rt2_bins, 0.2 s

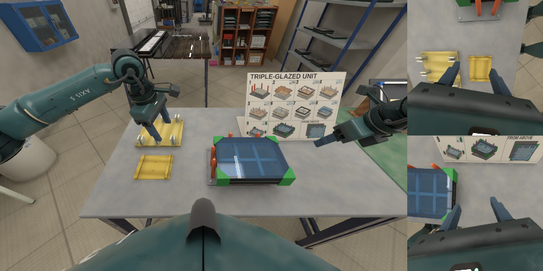R 419 -387 220, 40 9 -91, 27 -96 3, 67. L 471 135 221, 9 -16 -98, -96 25 -12, 68. Base. Head 0 45. Camera 111 0 548, 71 0 -71, 0 -100 0

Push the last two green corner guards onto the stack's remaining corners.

0 128 128 128 128 128 128 99 127 131 129 128 128 130 98 128 128 128 128 128
